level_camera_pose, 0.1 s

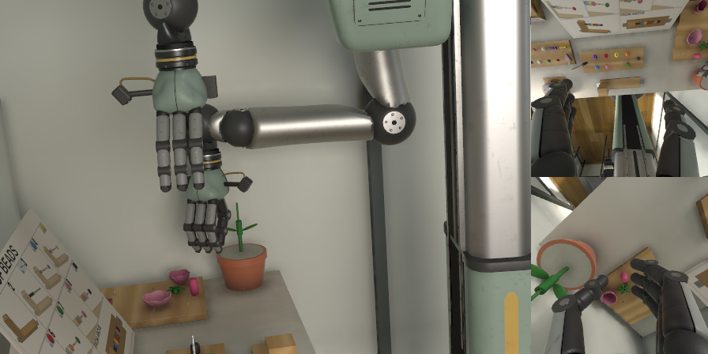R -141 461 1432, -1 100 -7, -41 -6 -91, 31, tips 0 -25 145, 23 24 147, 0 24 147, -23 24 147. L -133 236 1094, 0 100 0, 3 0 100, 126, tips 0 76 145, 23 -74 147, 0 -74 147, -23 -74 147. Base. Camera 589, -2 23 97, 100 8 0
R465615608499600493459494409031t500500500i500500500m500500500r500500500 L467559523500600500503500600126t500500500i500500500m500500500r500500500 B500500500

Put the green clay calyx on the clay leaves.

R461616609499600494446495416032m500501500
